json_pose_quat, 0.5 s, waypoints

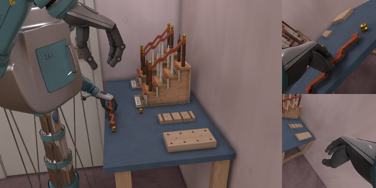R 550 -359 1433, 3 7 -100, 71 70 7, 25, tips 15 27 124, 24 67 126, 7 67 126. L 194 290 904, 20 6 -98, -94 -28 -21, 8, tips 15 -33 124, 24 -56 125, 6 -56 125. Base. Camera 825 -829 1597, -33 84 -42, 94 35 -4
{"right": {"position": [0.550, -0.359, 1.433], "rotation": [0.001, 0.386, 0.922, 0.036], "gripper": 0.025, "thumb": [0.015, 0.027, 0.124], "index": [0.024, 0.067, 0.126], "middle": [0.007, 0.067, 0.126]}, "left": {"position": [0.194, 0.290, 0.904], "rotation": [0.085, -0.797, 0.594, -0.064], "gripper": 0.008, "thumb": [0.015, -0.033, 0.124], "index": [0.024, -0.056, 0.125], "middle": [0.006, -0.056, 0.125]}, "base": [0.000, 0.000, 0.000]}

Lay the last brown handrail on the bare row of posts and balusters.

{"right": {"index": [0.024, 0.067, 0.125]}, "left": {"position": [0.250, 0.310, 0.980], "rotation": [0.054, -0.813, 0.574, -0.080], "gripper": 0.000, "thumb": [0.016, -0.048, 0.120], "index": [0.023, -0.049, 0.123], "middle": [0.006, -0.050, 0.122]}}
